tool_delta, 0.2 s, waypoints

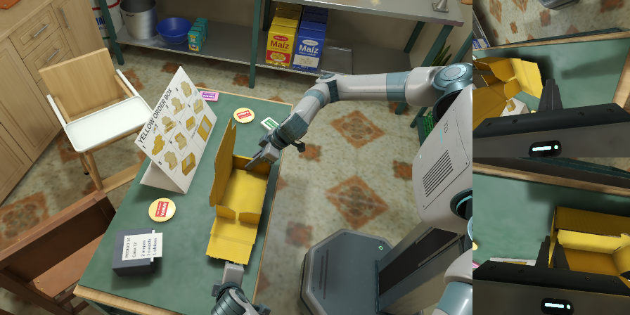R 72 949 705, -50 86 5, -23 -7 -97, 9. L -4 947 305, -4 81 58, -19 56 -80, 0. Base. Camera 1004, 2 79 61, 100 -2 0

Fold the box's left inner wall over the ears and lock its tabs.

R500500500499500500491 L505487527503501500500 B500500500
